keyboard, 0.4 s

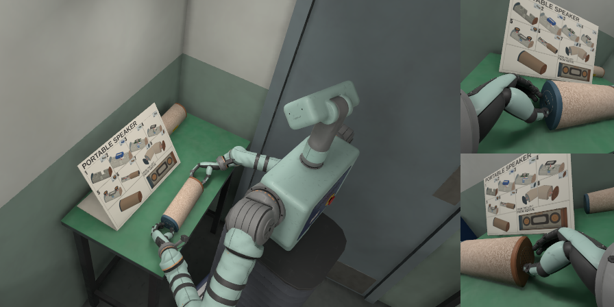R 79 1229 996, -40 48 -78, -89 1 46, 31, tips 13 17 105, 17 60 105, 4 60 106. L -18 1232 762, 29 48 83, 94 -1 -33, 23, tips 12 -23 104, 17 -58 104, 3 -59 105. Base. Camera 1263, 13 72 69, 98 -18 0

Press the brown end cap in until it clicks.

R> thumb -2 1 0 index 0 1 1 L> x20 thumb 0 3 0 index 0 -2 0 middle 0 -1 0
